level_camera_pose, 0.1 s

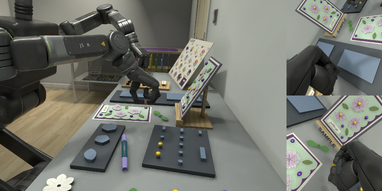R 15 255 646, 1 100 -1, 98 0 20, 1, tips 18 36 106, 19 58 108, 6 45 63, -10 42 56, -22 42 51. L -16 212 962, 0 100 -1, -74 0 67, 0, tips 21 -44 80, 18 -46 124, 7 -44 75, -10 -40 66, -22 -39 60. Base. Camera 325, 1 32 95, 100 -3 0
R504564411501600499598500520001t500500500i500500500m500500500r500500500l500500500 L496553491500600499426500567000t500500500i500500500m500500500r500500500l500500500 B500500500

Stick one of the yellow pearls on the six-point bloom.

R499566424500600500598500522000t501506497i501494497r499500500l501499501 L496553491500600499426501567000t500499500i500498501
